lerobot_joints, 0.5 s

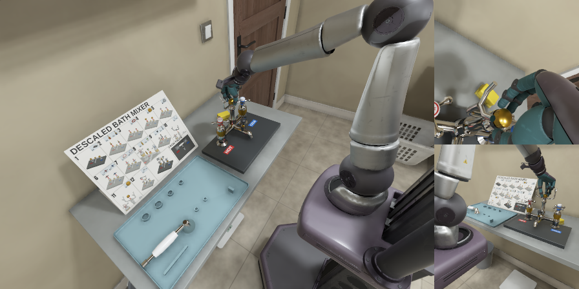R joints 31 18 28 99 -41 31 35, 584 -107 1026, 0 -15 -99, 96 -27 4, 28, tips 15 25 124, 24 68 126, 7 69 125, -10 41 63, -21 39 57. Torso joints 631. Base. Camera 121 470 1504, 50 -50 -71, -76 -65 -9
{"j1.pos": 31.4, "j2.pos": 18.3, "j3.pos": 28.1, "j4.pos": 99.4, "j5.pos": -41.1, "j6.pos": 31.5, "j7.pos": 34.9, "grip.pos": 30, "thumb_x.pos": 14.6, "thumb_y.pos": 25.2, "thumb_z.pos": 124.4, "index_x.pos": 23.9, "index_y.pos": 68.3, "index_z.pos": 125.7, "middle_x.pos": 6.5, "middle_y.pos": 68.8, "middle_z.pos": 125.3, "ring_x.pos": -10.2, "ring_y.pos": 40.5, "ring_z.pos": 62.5, "little_x.pos": -21.4, "little_y.pos": 38.6, "little_z.pos": 57.3, "t1.pos": 631.4, "forward.pos": 0.0, "left.pos": 0.0, "turn_left.pos": 0.0}

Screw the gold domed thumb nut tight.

{"j1.pos": 69.6, "j2.pos": 39.6, "j3.pos": 70.6, "j4.pos": 93.0, "j5.pos": -19.9, "j6.pos": 37.5, "j7.pos": -40.4, "grip.pos": 19, "thumb_x.pos": 14.7, "thumb_y.pos": 30.2, "thumb_z.pos": 124.4, "index_x.pos": 23.9, "index_y.pos": 62.3, "index_z.pos": 125.7, "middle_x.pos": 6.6, "middle_y.pos": 63.9, "middle_z.pos": 125.3, "ring_x.pos": -10.0, "ring_y.pos": 40.6, "ring_z.pos": 65.1, "little_x.pos": -21.5, "little_y.pos": 38.7, "little_z.pos": 59.6, "t1.pos": 631.4, "forward.pos": 0.0, "left.pos": -0.1, "turn_left.pos": 0.0}
